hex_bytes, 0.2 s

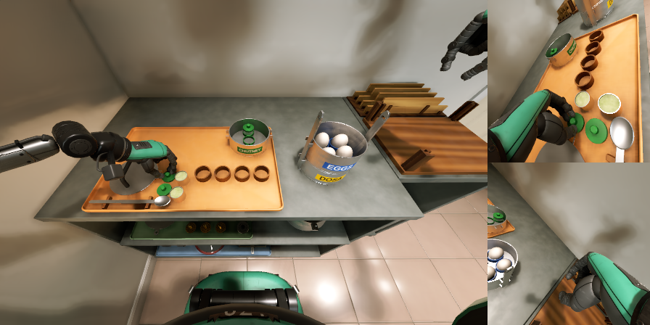R 453 147 367, 0 100 -1, -26 1 97, 15, tips 15 26 125, 15 68 126, 6 43 74, -10 40 66, -22 39 60. L -241 414 285, -3 100 -2, -71 -3 -71, 13, tips 15 -33 125, 23 -62 125, 6 -61 125, -10 -40 66, -22 -39 60. Base. Head 0 42. Camera 1244, 0 79 62, 100 0 0

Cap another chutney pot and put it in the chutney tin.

800800800800800800D96800800800800800800800800800800800800800800800802804824800800800FFF8017CE801801831801800838801800800800800800800800800800800800
